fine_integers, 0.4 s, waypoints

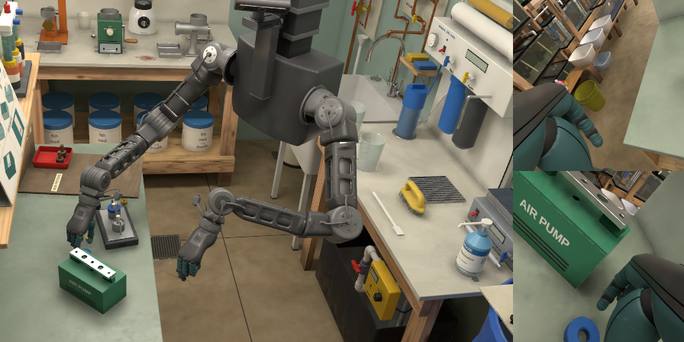R 619 -215 41, -1 -1 -100, 92 39 -1, 32, tips 15 14 124, 15 80 126, 7 44 74, -10 40 66. L 554 202 188, 1 1 -100, -98 -18 -1, 16, tips 15 -25 124, 15 -69 126, 7 -43 74, -10 -40 66. Base. Camera 1422 1078 1342, -66 -52 -54, -68 73 12
61905,-21505,4098,-17312,-26163,202,3221,1547,1445,12437,1477,7977,12588,651,4356,7446,-982,4015,6613,55374,20151,18809,-24041,20099,-22,1557,1464,-2531,12430,1505,-6862,12555,657,-4316,7394,-975,-4015,6596,0,0,0

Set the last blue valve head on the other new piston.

61702,-21624,1681,-17351,-26235,76,3194,1537,1458,12438,1478,8042,12588,652,4357,7456,-981,4014,6622,55337,20161,18794,-24041,20098,-18,1539,1461,-2542,12431,1494,-6885,12561,571,-4300,7399,-976,-4014,6606,-4,-14,0
